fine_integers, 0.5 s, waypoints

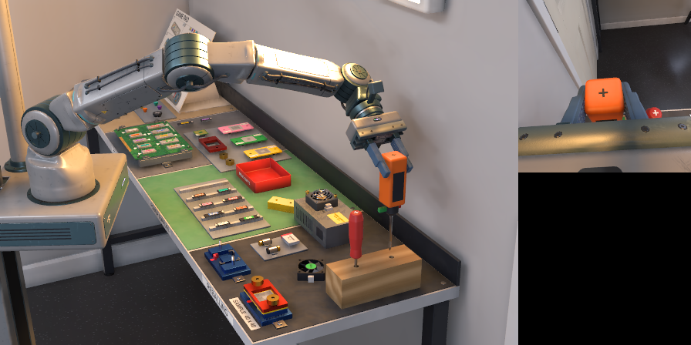R 792 -198 278, 35 -75 -56, -91 -41 0, 42. Base. Camera 556 -1690 943, -2 91 -41, 100 1 -3
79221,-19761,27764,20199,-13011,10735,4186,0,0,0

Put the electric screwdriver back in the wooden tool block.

79362,-20199,27928,20039,-13140,10787,3173,-7,0,2
